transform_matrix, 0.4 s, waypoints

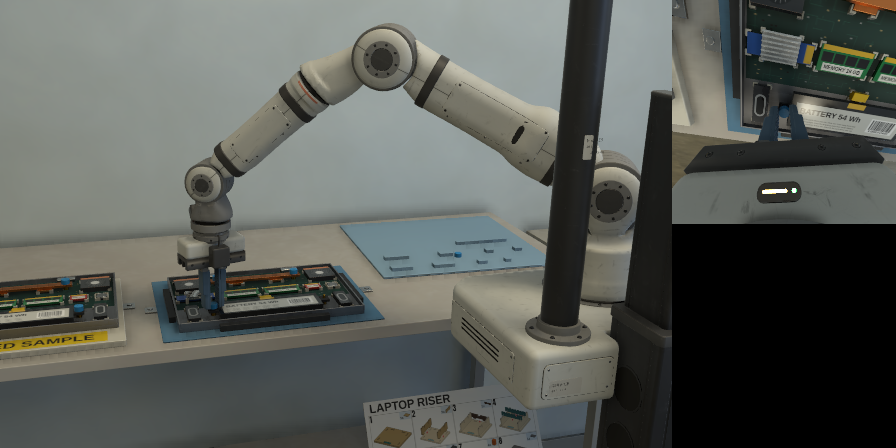R 371 574 860, 0 1 -100, 25 -97 -1, 15. Base. Camera -994 756 1430, 91 -28 -30, -28 -96 1
matrix: 0.967 0.254 0.005 0.371 0.254 -0.967 0.007 0.574 0.006 -0.006 -1.000 0.860; gripper: 0.015
base: 0.000 0.000 0.000

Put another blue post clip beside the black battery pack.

matrix: 0.967 0.254 0.006 0.372 0.254 -0.967 0.008 0.574 0.008 -0.006 -1.000 0.860; gripper: 0.030
